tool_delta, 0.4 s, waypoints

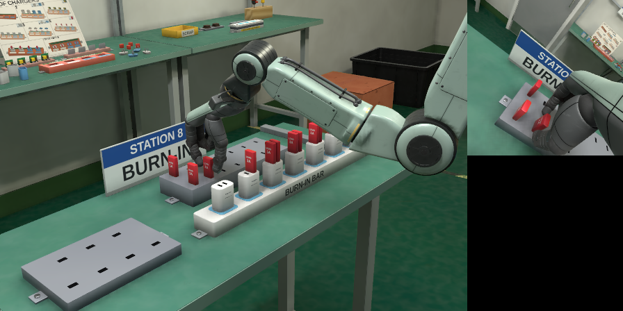R -68 466 1114, 0 100 0, -72 0 69, 18, tips 19 30 149, 20 82 150, 8 53 89, -14 48 79. Camera 540, -1 38 93, 100 3 0

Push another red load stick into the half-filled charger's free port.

R500500502500500500497t500503500i500496500m500500500r500500500
